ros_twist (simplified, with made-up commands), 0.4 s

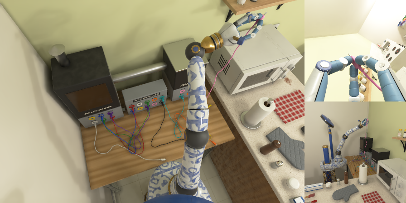R 462 -377 864, 2 -96 29, 1 -29 -96, 10, tips 0 -16 147, 12 2 146, -11 3 146. Base. Camera 9 180 1335, 47 -15 -87, -32 -95 -1

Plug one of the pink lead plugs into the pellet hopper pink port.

twist: {linear: {x: 0.000, y: 0.000, z: 0.000}, angular: {x: 0.00, y: 0.00, z: 0.00}}
gripper: {position: 0.000}
thumb: {thumb_x: 0.000, thumb_y: 0.000, thumb_z: 0.000}
index: {index_x: 0.000, index_y: 0.000, index_z: 0.000}
middle: {middle_x: 0.000, middle_y: 0.000, middle_z: 0.000}
cmd_vel: {linear: {x: 0.000, y: 0.000}, angular: {z: 0.000}}
